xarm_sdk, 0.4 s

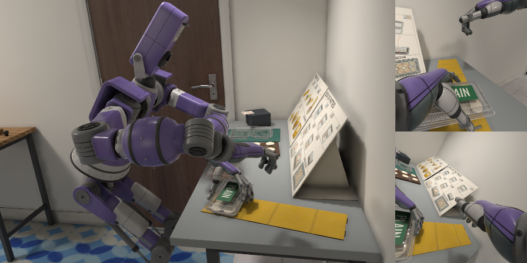R 526 -444 159, 24 19 -95, 76 57 31, 0, tips 64 96 80, 23 80 105, 4 84 111, -13 78 106. L 431 -330 34, -13 -56 -82, -96 28 -4, 96, tips 13 5 125, 23 -109 121, 1 -111 121, -13 -122 112. Base. Camera 544 -1234 545, -19 94 -30, 98 17 -9
right.set_servo_cartesian([526.3, -443.7, 158.8, 162.0, -0.6, 127.1])
right.set_gripper_position(0)
right.move_thumb(64.3, 95.9, 80.0)
right.move_index(22.9, 80.3, 105.2)
right.move_middle(4.5, 84.4, 110.6)
right.move_ring(-13.1, 78.3, 106.0)
left.set_servo_cartesian([431.0, -330.0, 34.3, -177.0, -34.8, -107.8])
left.set_gripper_position(850)
left.move_thumb(13.2, 4.8, 125.0)
left.move_index(23.4, -108.7, 120.7)
left.move_middle(0.7, -111.4, 121.4)
left.move_ring(-12.7, -121.9, 112.2)
base.move(0.0, 0.0, 0.0)

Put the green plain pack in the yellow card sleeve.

right.set_servo_cartesian([526.4, -444.2, 158.8, 162.0, -0.6, 127.1])
right.move_thumb(64.8, 96.0, 79.3)
right.move_index(22.9, 80.7, 105.9)
right.move_middle(4.4, 84.3, 110.6)
right.move_ring(-13.2, 78.7, 105.3)
left.set_servo_cartesian([430.0, -330.7, 30.7, -177.1, -37.5, -107.7])
left.set_gripper_position(748)
left.move_thumb(12.4, -5.0, 127.1)
left.move_index(22.6, -106.6, 120.8)
left.move_middle(1.9, -105.7, 122.5)
left.move_ring(-12.6, -121.1, 112.7)
base.move(-0.2, 0.2, 0.0)
